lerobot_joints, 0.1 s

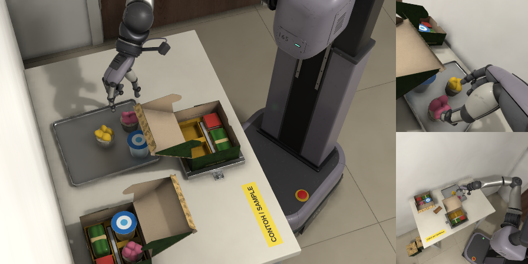R joints 144 60 34 111 85 37 -115, 542 -194 105, 10 32 -94, 99 -13 6, 40, tips 12 3 105, 13 75 106, 5 36 62, -8 34 55. Torso joints 688. Base. Camera 1173 498 1311, -46 -34 -82, -64 77 4
{"j1.pos": 144.1, "j2.pos": 60.2, "j3.pos": 33.9, "j4.pos": 111.1, "j5.pos": 85.3, "j6.pos": 37.0, "j7.pos": -115.5, "grip.pos": 50, "thumb_x.pos": 12.5, "thumb_y.pos": 3.3, "thumb_z.pos": 104.8, "index_x.pos": 12.6, "index_y.pos": 75.5, "index_z.pos": 105.6, "middle_x.pos": 5.2, "middle_y.pos": 36.4, "middle_z.pos": 62.5, "ring_x.pos": -8.3, "ring_y.pos": 33.7, "ring_z.pos": 55.3, "t1.pos": 687.5, "forward.pos": 0.0, "left.pos": 0.0, "turn_left.pos": 0.0}

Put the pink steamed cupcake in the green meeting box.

{"j1.pos": 141.6, "j2.pos": 61.0, "j3.pos": 33.2, "j4.pos": 110.1, "j5.pos": 87.8, "j6.pos": 35.9, "j7.pos": -115.3, "grip.pos": 49, "thumb_x.pos": 12.4, "thumb_y.pos": 3.4, "thumb_z.pos": 104.8, "index_x.pos": 12.6, "index_y.pos": 75.7, "index_z.pos": 105.6, "middle_x.pos": 5.2, "middle_y.pos": 36.5, "middle_z.pos": 62.8, "ring_x.pos": -8.3, "ring_y.pos": 33.8, "ring_z.pos": 55.3, "t1.pos": 687.6, "forward.pos": 0.1, "left.pos": 0.2, "turn_left.pos": 0.0}
